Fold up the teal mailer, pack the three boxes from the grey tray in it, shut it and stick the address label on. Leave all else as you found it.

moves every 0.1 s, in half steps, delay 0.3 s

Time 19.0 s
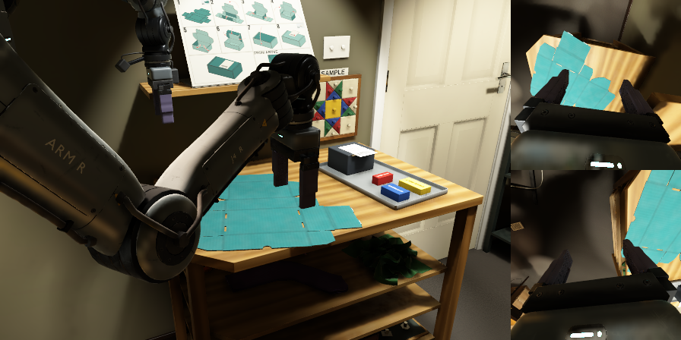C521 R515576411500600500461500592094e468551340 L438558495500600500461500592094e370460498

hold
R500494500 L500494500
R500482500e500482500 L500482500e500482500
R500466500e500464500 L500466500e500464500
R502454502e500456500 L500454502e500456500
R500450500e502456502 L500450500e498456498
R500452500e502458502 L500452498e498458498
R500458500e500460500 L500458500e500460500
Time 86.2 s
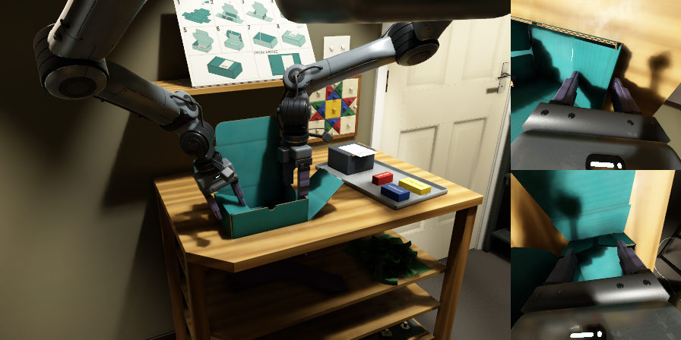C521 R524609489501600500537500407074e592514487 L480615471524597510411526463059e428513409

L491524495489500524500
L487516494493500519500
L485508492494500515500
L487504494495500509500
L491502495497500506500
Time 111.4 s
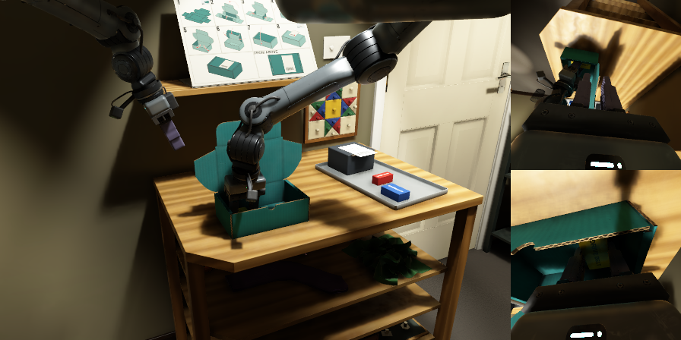C521 R488622474491597522407500464043e562521470 L450570474533593514462500593022e406476400

hold
hold
hold
R500496500
R500474500
R500446500
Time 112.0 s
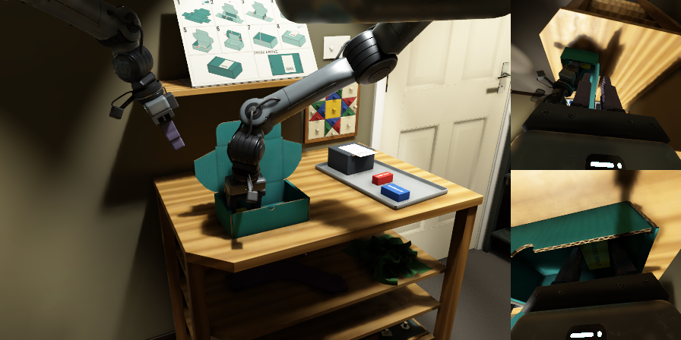C521 R488622474491597522407500464055e562521470 L450570474533593514462500593022e406476400

R502422502e516486528
R511414505e521484531
R551436515500498500500e554492537
R594466523e593498542
R621488530500496498500e615498541
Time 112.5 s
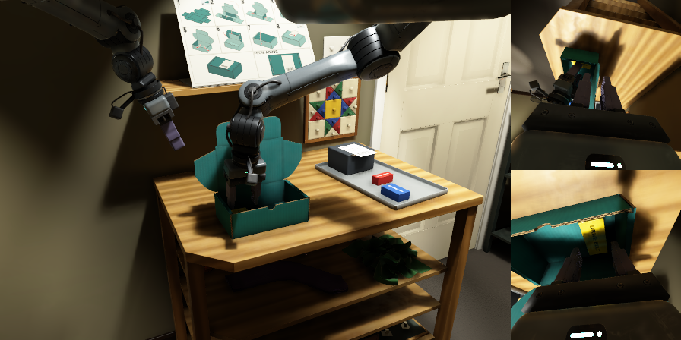C521 R489607474491597522407500463055e566518475 L450570474533593514462500593022e406476400

R627498531e624492533
R628504533500496498500e629484526
R628504533e630476518
R627504531500496500500e629468510
R625506531e628460502
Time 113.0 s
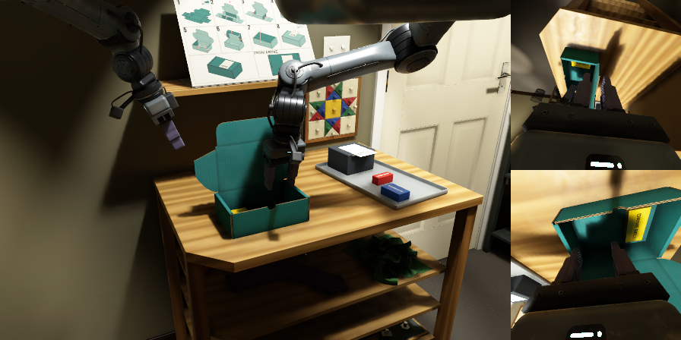C521 R520602482490597522408500460055e597516485 L450570474534593514462500593022e406476400

R625508531498496500500
R625510531
R625512531500496500500
R623512531e599446470
R624512533500496500500e588444467
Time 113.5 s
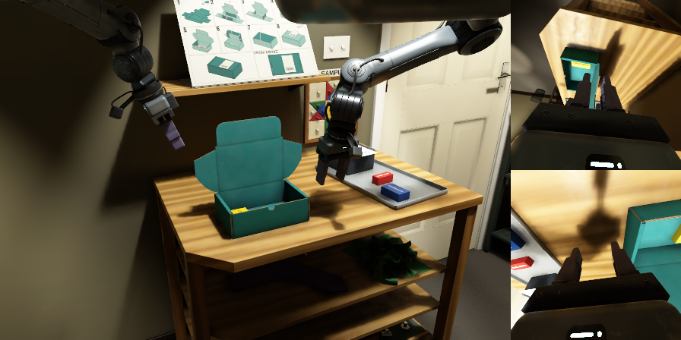C521 R555604491490597521409500458055e632505484 L450570474534593514462500593022e406476400

R623512531e578446465
R619512528500498500500
R605510526500496500500
R577508519
R550506513
